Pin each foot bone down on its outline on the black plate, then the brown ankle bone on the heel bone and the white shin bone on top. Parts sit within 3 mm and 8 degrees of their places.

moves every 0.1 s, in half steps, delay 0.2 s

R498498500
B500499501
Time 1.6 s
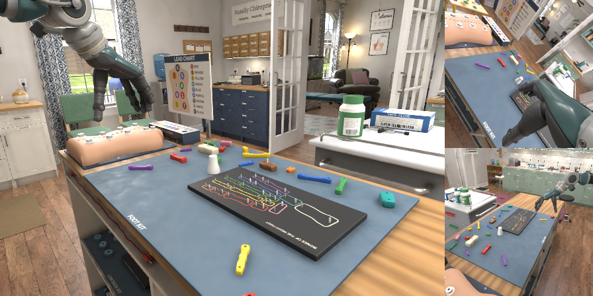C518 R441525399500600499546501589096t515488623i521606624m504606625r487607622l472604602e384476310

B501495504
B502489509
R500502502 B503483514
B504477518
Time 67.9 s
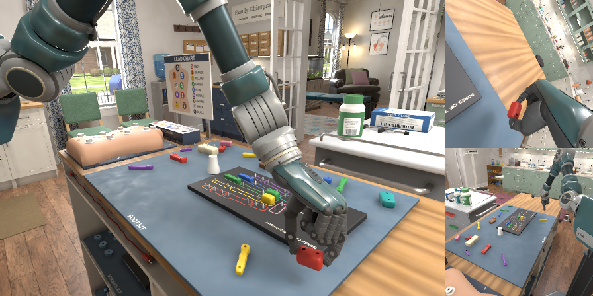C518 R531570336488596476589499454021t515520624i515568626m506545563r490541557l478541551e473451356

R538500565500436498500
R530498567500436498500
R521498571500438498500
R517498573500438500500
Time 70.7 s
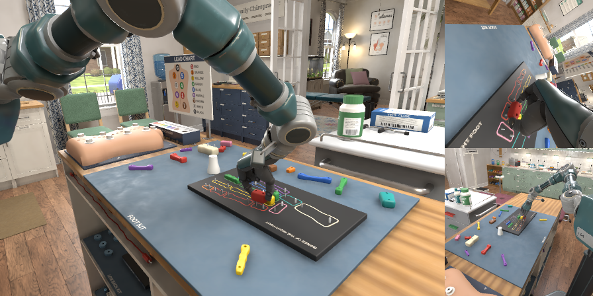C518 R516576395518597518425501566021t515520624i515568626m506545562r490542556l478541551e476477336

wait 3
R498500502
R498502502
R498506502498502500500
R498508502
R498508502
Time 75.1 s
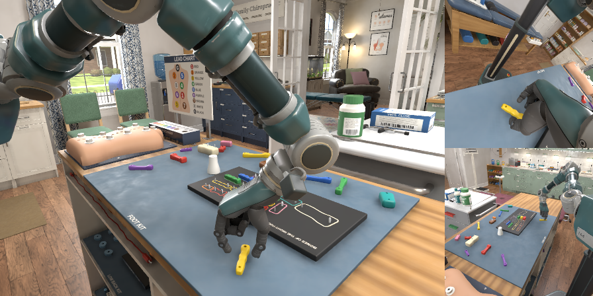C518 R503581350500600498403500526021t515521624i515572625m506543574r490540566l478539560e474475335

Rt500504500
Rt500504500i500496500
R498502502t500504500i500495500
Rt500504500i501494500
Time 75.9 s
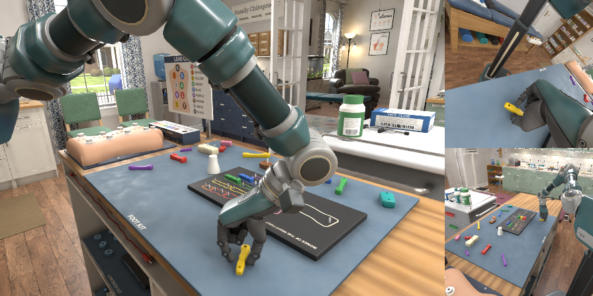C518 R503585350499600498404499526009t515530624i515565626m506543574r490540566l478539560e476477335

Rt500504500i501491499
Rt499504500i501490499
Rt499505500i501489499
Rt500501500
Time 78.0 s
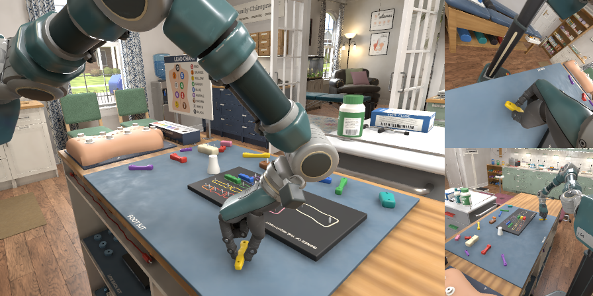C518 R503582352499600498404499529001t515536625i515559627m506544563r490541557l479541552e475475335

R466476613502560500500
R472490617502564500500
R476496615502566500500
R480498611502566500500
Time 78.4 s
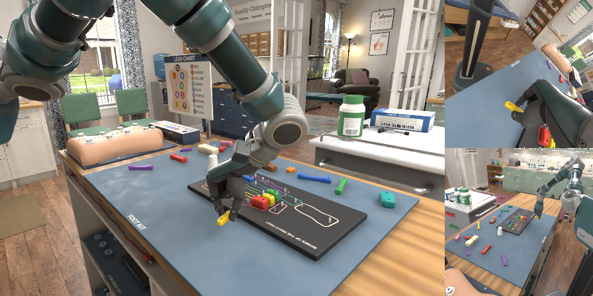C518 R497572371499600499420500560001t515535625i516558627m506545563r490543556l478541551e469466334

R484498605502566500500e506498508
R490498598504566500500e508500510
R494498594504566500500e513498519
R497498586502566500500
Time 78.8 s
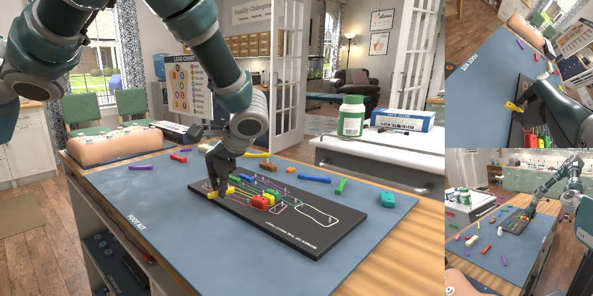C518 R493572395500600499458501591001t515535625i516558627m506545563r490543556l478541551e469462336

R499498580502566500500
R501500572502566498500
R502500564502566498500
R500500556502566498500
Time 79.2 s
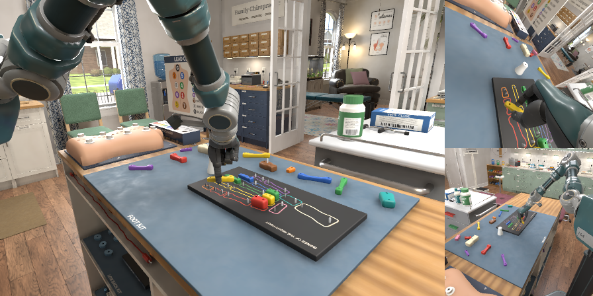C518 R493572414499600501505499600001t515535625i516558627m506545563r490543556l478541551e472460342

R498502548500564498500
R495510536500556500500
R493520526500546500500t502515495i502485495l500501500e533538531
R495524516500530498500
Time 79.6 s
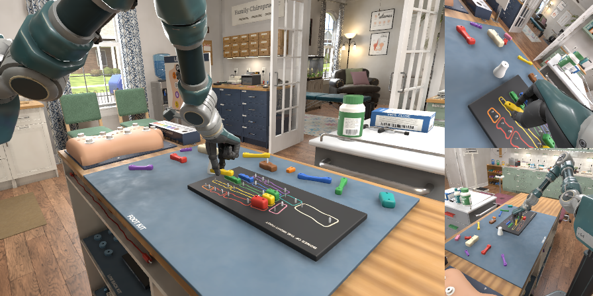C518 R493572426501600501552498586001t515535625i516558627m506545563r490543556l478541551e478462349

R498524508500514498500
R498514504
hold
R496500500500500500500
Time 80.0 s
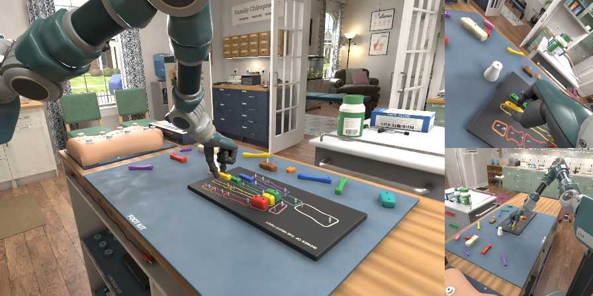C518 R493576430502600501570498571001t515535625i516558627m506545563r490543556l478542551e483470354

hold
hold
hold
hold
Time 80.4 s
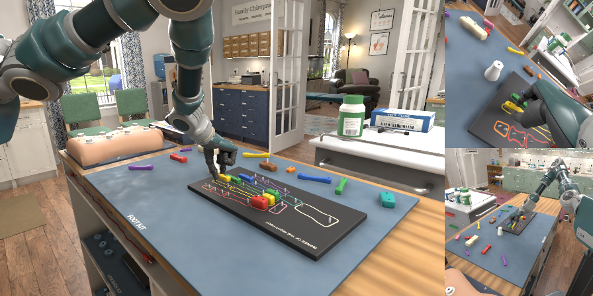C518 R493578431502600501571498571001t515535625i516558627m506545563r490544556l478542551e484470355

hold
hold
R500498498
R500500496
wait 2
Rt503515495
hold
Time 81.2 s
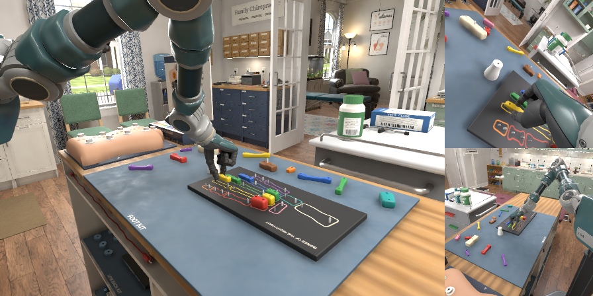C518 R493578430502600501571498571001t515535625i516558627m506545563r490544556l478542551e483470354

hold
hold
hold
hold
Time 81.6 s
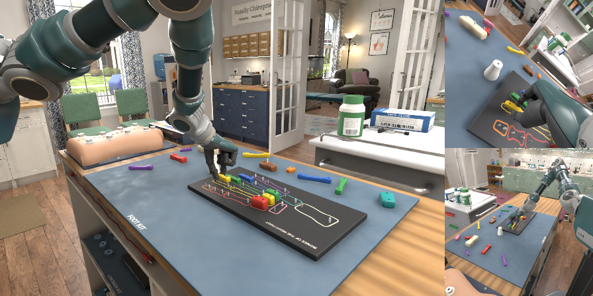C518 R493578430502600501571498571001t516535625i516558627m506545563r490544556l478542551e483470354

R498500500
R498502500502500498500
R498506502502498498500
R498508500
R498508500
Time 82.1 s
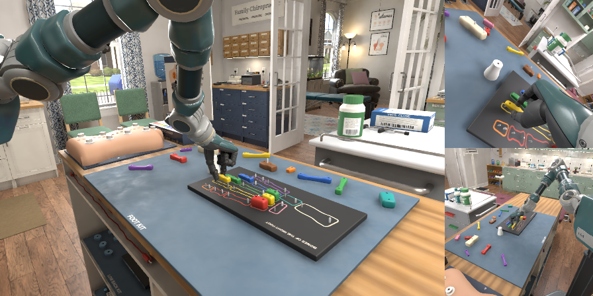C518 R493578430502600502571497571001t516535625i516558627m506545563r490544556l478542551e484471354

R498508500
R498508500
R498510500
hold
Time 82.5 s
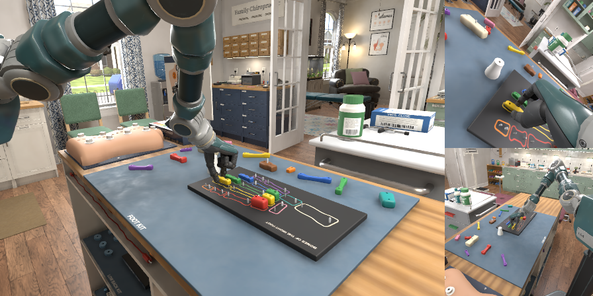C518 R493580430502600502570497571001t516535625i516558627m506545563r490544556l478542551e484472354

R498502502
hold
hold
hold
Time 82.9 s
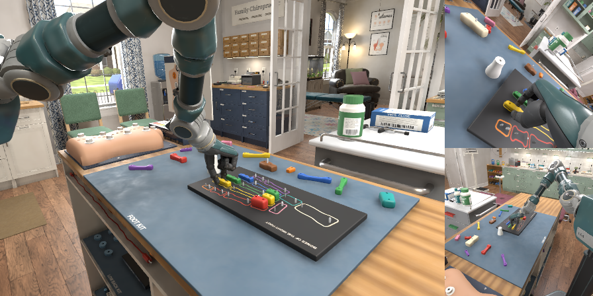C518 R493581430502600502570497571001t516535625i516558627m506545563r490544556l478542551e485473355

hold
hold
R496500502
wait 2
Rt501512496i501489496
Rt500504499i500496499
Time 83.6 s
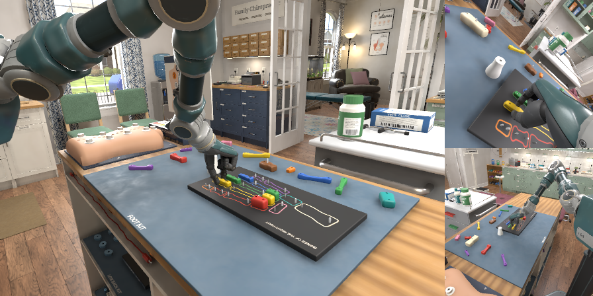C518 R493582430502600502570497571001t516535625i516559627m506545563r490544556l478542551e485474355

Rt500499500i500501500
R496496500i500501500
R496484502t501498500i500501500
R490470506500498500500t501498500i500502500
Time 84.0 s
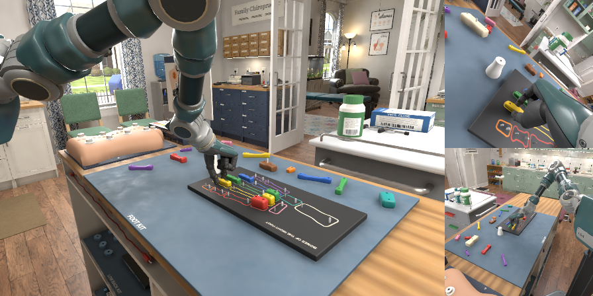C518 R493582430502600502570497571003t515534625i515560627m506545563r490544556l478542551e485474355

R471458517500492500500t500494500i499506499m500500502r500499501l500499501
R449456534500486500500t499490500i499510499r500499502l500500503
R428472555498478500500t499492500m500499507r500499505l500499504
R413490571498472500500i500504499m500499504r500497505l501498506
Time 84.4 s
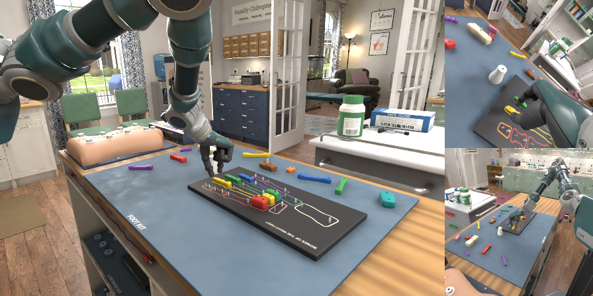C518 R489575433502600503567497574009t516530625i515564626m507545564r490543556l478542551e483470354

R409500581498470500500m500499507r500498506
R411500585498470500500m500500505l500499502
R407498581498472502500m500500505r500501503l500500502
R401498572498472502500r500500502
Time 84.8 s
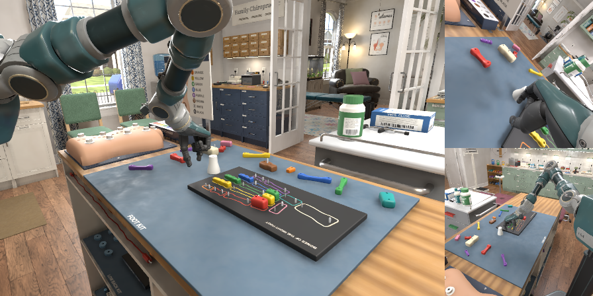C518 R471572449502600501551498586018t515524625i515570625m507543570r490540563l478540558e488475364

R396500564500472500500r500500502
R392500558500472500500
R386498550500470500500l501499501
R386500540500472500500
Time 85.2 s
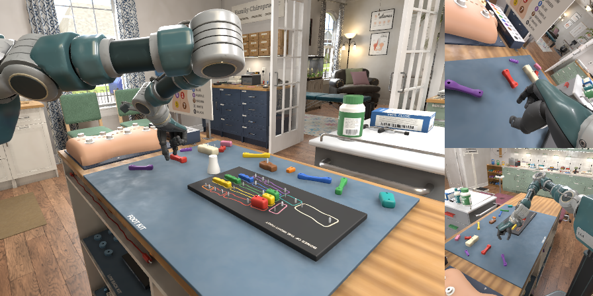C518 R450572465501600501532499595018t515523625i515570625m507543574r490540566l478540559e494493380

R399510528500476502500
R417520517500480502500
R450524506500486500500
R476520501
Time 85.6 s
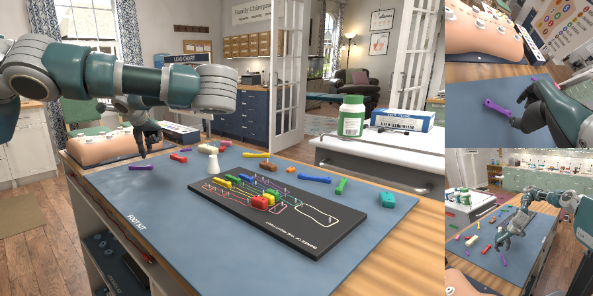C518 R427574474500600500513500599018t515523625i515570625m507543574r490540566l479539560e492515398

R492512498500498500500
hold
hold
hold
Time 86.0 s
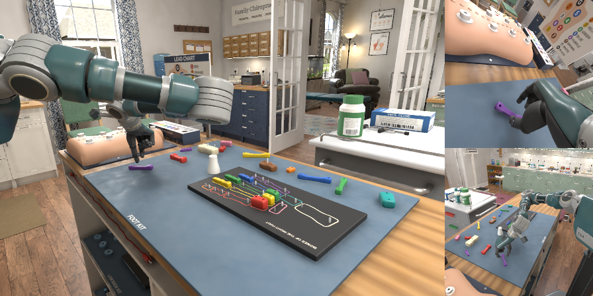C518 R422578474500600500508500600018t515523625i515570625m507543574r490540566l479539560e490521403

hold
hold
R498498498
hold
hold
R498498498
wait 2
R498512496t500507499i500496500
R498526496
R498534496t500506500i500496500
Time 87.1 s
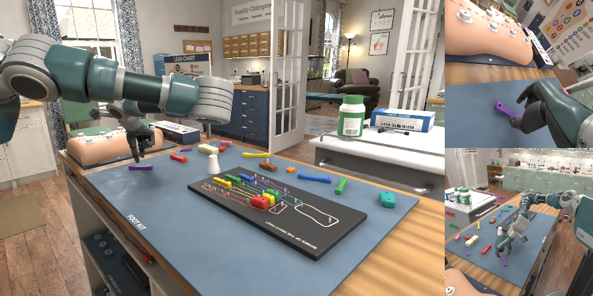C518 R423578474500600500508500600018t515524625i515570625m507543574r490540566l479539560e490521403

R500536496t500504500i500496500
R498526498t500503500i500496500
R498516498t500504500i500495500
Rt500504500i501495500
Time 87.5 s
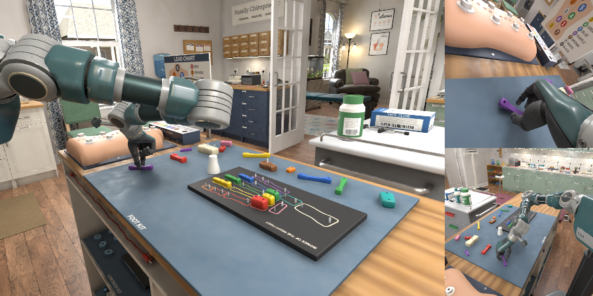C518 R423585473500600500508500600008t515531624i515565625m507543574r490540566l479539560e490523402

R498502498500498500500t500504500i501495500
Rt500505500i501494500
Rt500502500i501494500
Rt500503499i500496499l500500499
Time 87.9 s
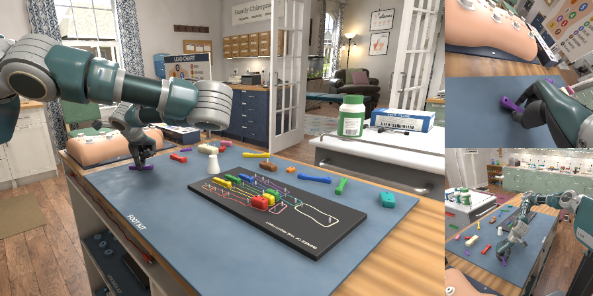C518 R423586474500600500508500600003t515534624i516562626m507544574r490540566l479539560e489524402

Rt500508497i501491496m500500498r500500498l500501498
Rt501513495i502487494m500500497r500500497l501500497
Ri502486495m500500497r500500497l501500497
Rm500500497r500500497l501500497
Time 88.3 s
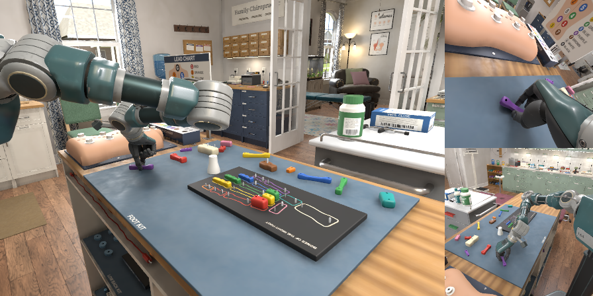C518 R423586474500600500507500600001t515536624i515560626m507544573r490540565l479539559e489524402

Rm500500497r500500497
R498500496m500500497r500500497l500500498
R498488494m500500497r500500497l500500498
R502470494500496500500
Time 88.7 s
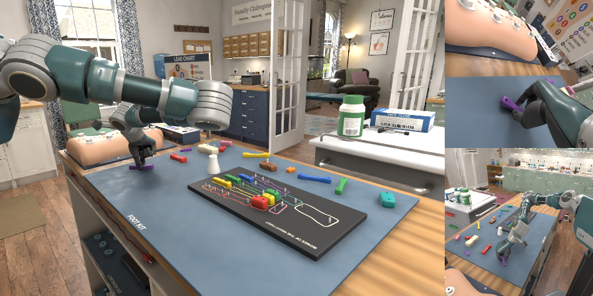C518 R423586474500600500507500600000t515537624i515560626m507544570r490540562l479539556e489524402

R514448495500484500500m500500497r500501497l500501498
R528438491500472500500
R539450485500464502500m500500497l500501498
R545468482500460502500
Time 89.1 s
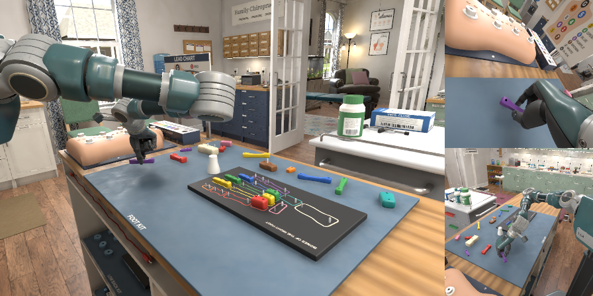C518 R425578473500600500499500600000t515536624i516559625m507544566r490541558l479540553e491519400

R545486482498462502500m500501498r499501499l500501499
R541494482500464502500
R541498480500466500500
R539500477500468500500r500502499
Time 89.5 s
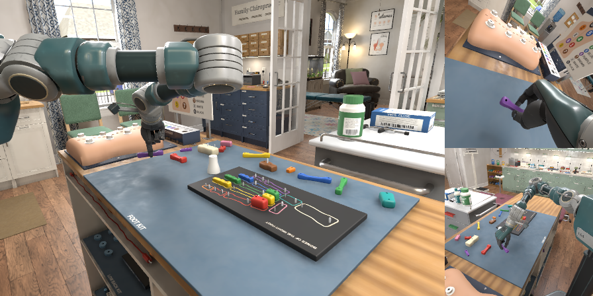C518 R434573470499600499474501597000t515536624i516559625m507544564r490541557l478541551e495502387

R537500477500470502500e497464466
R537500479500470500500
R537498479500470500500
R537498475500470500500
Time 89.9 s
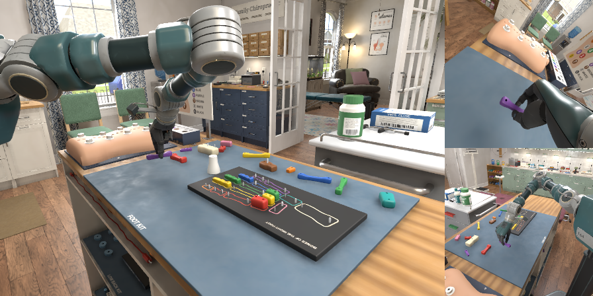C518 R444573465499600499450500586001t515536624i516559625m507545563r490543556l478541551e494492380

R537498473500470500500
R539498473500470502500
R543498474500468502500
R547498470502466502500
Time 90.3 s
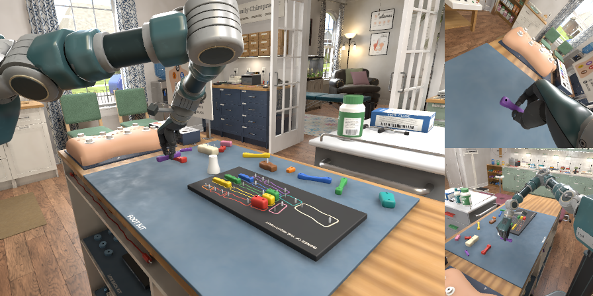C518 R453573460499600499432500573001t515536624i516559625m507545563r490543556l478541551e493487375

R553498466502464500500
R559498462500460500500
R570498459500456500500
R580500455500454500500
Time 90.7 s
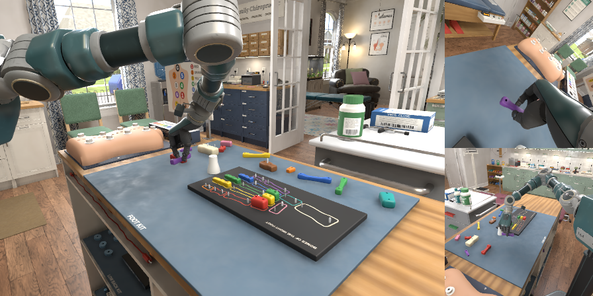C518 R465573453499600499416500554001t515536624i516559625m507545563r490543556l478541551e493487371

R590500451500452500500
R596500448500450500500
R600500448500450498500
R604500448500450498500
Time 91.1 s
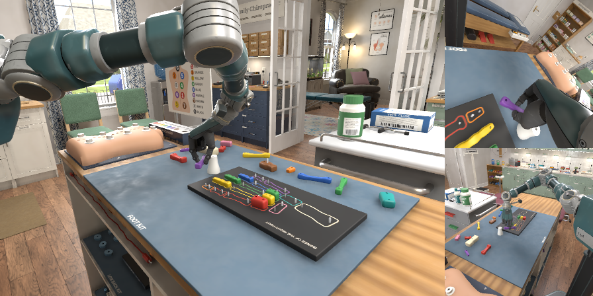C518 R480572444498600499404499526001t515536624i516559625m507545563r490543556l478541551e493488370

R608500450498450498500
R610502452498450498500
R610502454498452498500
R608502458498454498500
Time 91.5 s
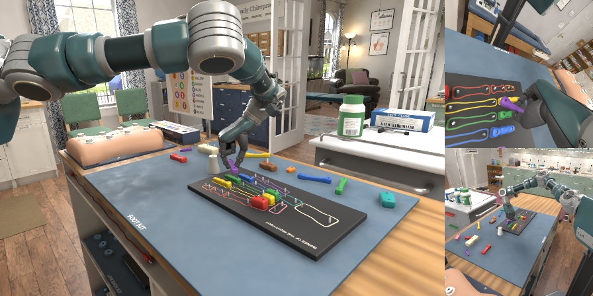C518 R506572431498600499401498485001t515536624i516559625m507545563r490543556l478541551e494491374

R595512466498460496500
R575522473498470496500
R545526482498480496500
R520522489
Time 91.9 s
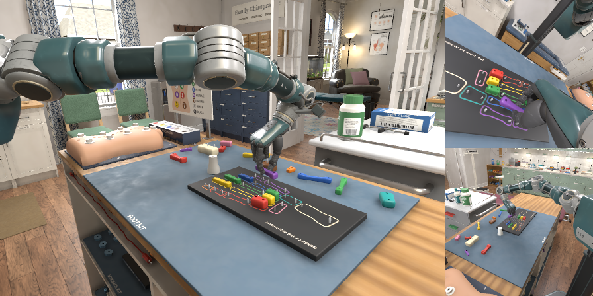C518 R526573423498600499409498458001t515536624i516559625m507545563r490543556l478541551e495499383

R506514494498496496500
R498504498
hold
hold
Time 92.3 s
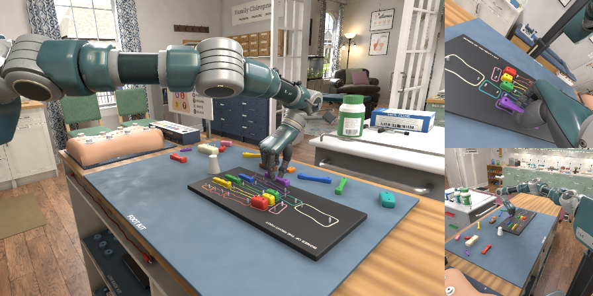C518 R533578421499600498414498450001t515536624i516559625m507545563r490543556l478541551e495504388

hold
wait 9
R496500496500502502500
R496500496498504506500
R498502498
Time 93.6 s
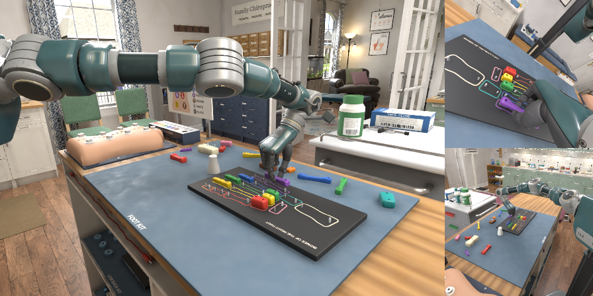C518 R533578421500600498414499450001t515536624i516559625m507545563r490543556l478541551e495504388

hold
R496502498
R496506496
R496508498
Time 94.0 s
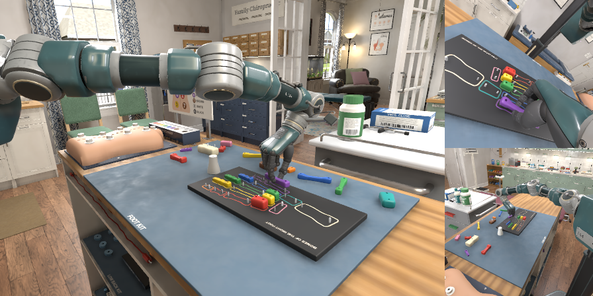C518 R533579421497600497413496451001t515536624i516559625m507545563r490543556l478541551e494505390

R496508498
R496508498
R496508498
R496506498t502512497
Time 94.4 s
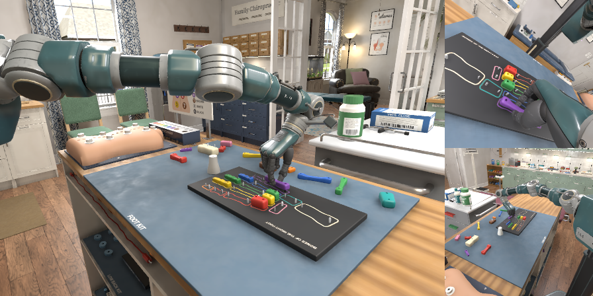C518 R533581421497600496413496451001t515536624i516559625m507545563r490543556l478541551e494506391

hold
R496498498
hold
hold
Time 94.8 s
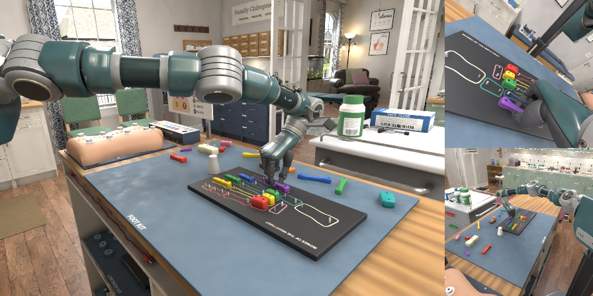C518 R533582421497600496413496451001t515536624i516559625m507545563r490543556l478541551e494507392

R496498498t501506498i501493498
R496500498t500500499i500499500
Rt500499500i500501500
R496496498t500498500i500502500
R494482500500502500500t500498500i500502499
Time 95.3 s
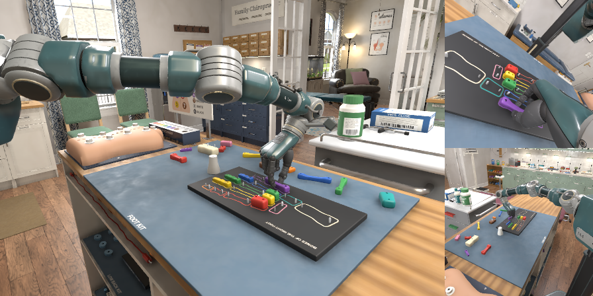C518 R533582421497600497413496451002t515535624i516560626m507545563r490543556l478541551e494507392

R490468502500504500500t500497500i499502500
R473450515500510500500t500491500i499508500m500498503r500498504l500500502
R453438530500518500500t500490500i500508500m500498505r500499503l500499503
R432446551500528500500i500506500m499499508r500498507l501498506
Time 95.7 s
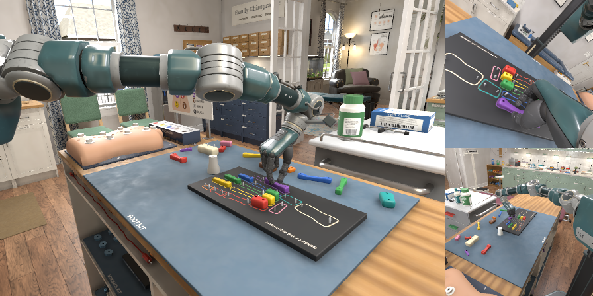C518 R533579421497600497412496452006t515533624i515562625m507545563r490543556l478541551e494505390

R417464567500536500500r500500504
R413482577498540500500m500501506r500500504l500500503
R415494579498542500500m500500502r500500502l500500502
R415498583500544500500m500500502r500500502l500500502
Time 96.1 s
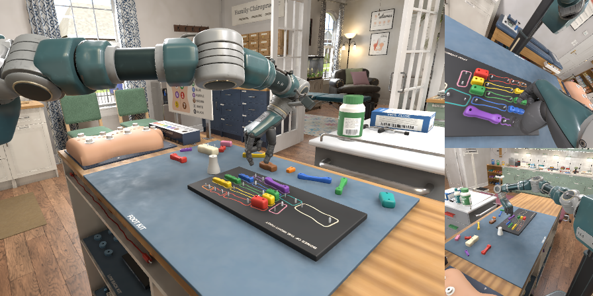C518 R520569432497600497405497470018t515524624i515570626m506543570r490541562l479539557e495499384

R417498585502544500500m500500501
R419500587502544500500r500499501
R421500587500544500500r500499501
R423500589500546498500m500500501
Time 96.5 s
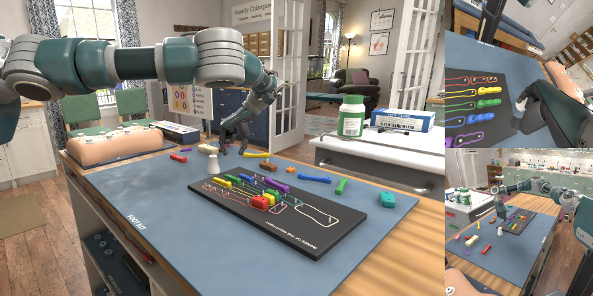C518 R502568451498600497400498502019t515523624i515570626m506543573r490541565l478539559e495499385

R425500591502546498500
R429498591502546498500r500500501
R433498592502548498500
R437500592502548498500
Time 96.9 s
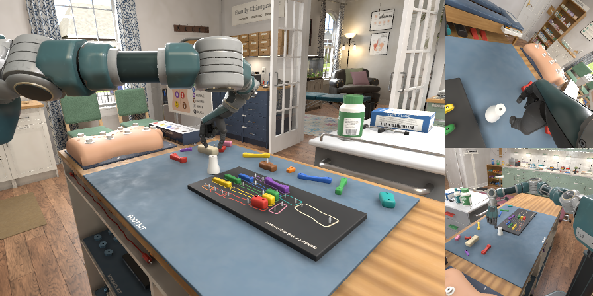C518 R488568468498600497405499531019t515523624i515570626m507543574r490540565l478539559e495502389

R441500588502546498500e492522544
R445500584502544498500e490518546
R449500580502544498500e488518548
R453500574500544498500e486518550
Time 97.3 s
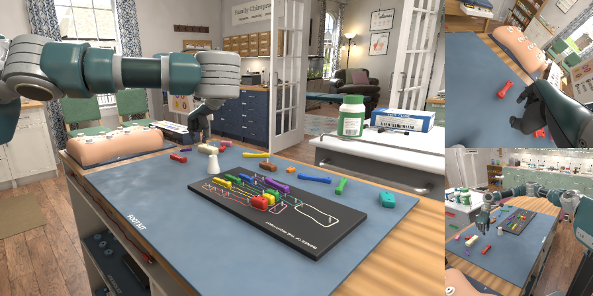C518 R473568491498600498424500565019t515523624i515570626m507543574r490540566l478539559e493507397

R457500570502542498500
R459502569502542498500
R460508565502540498500
R466526557502536496500
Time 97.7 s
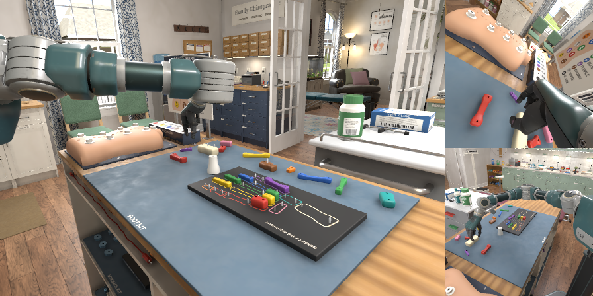C518 R463568507499600499448500585019t515523624i515570626m507543574r490540566l478539559e491511408

R472544547502532496500
R483546531500522498500
R491538514500510498500
R496520502
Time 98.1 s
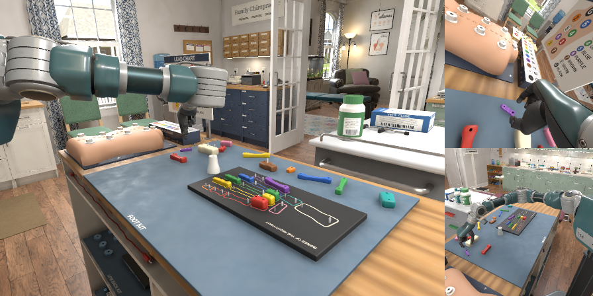C518 R456573520500600500473500596019t515523624i515570626m507543574r490540566l478539559e486515418

R496506498
hold
hold
hold
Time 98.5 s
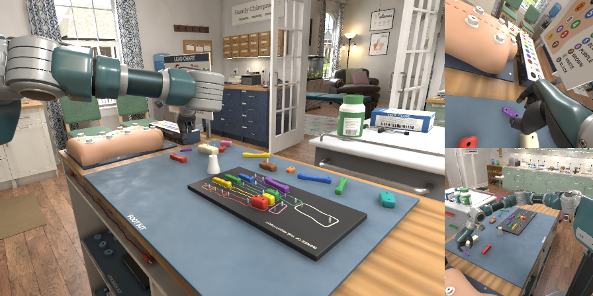C518 R455578522500600499477501597019t515523624i515570626m507543574r490540566l478539559e485517420

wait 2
R498512498t500505500i500494500
R500524498
R500534498i500494500
R500534498502502500500t500504500i500494500
